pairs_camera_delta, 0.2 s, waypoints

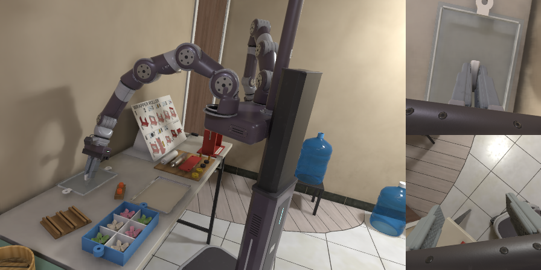R 315 -119 1549, 27 81 52, 51 34 -79, 94. L -450 156 1020, -28 96 -8, -93 -24 29, 11. Base. Camera 575, 13 -94 -32

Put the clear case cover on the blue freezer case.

R: position x=+0 y=+0 z=+0 rotation rx=+0.1 ry=+0.0 rz=+0.1 | L: position x=+11 y=-29 z=-18 rotation rx=+0.0 ry=-0.1 rz=-0.1 grip=-10 | base forward=+0 left=+0 turn_left=+0.0
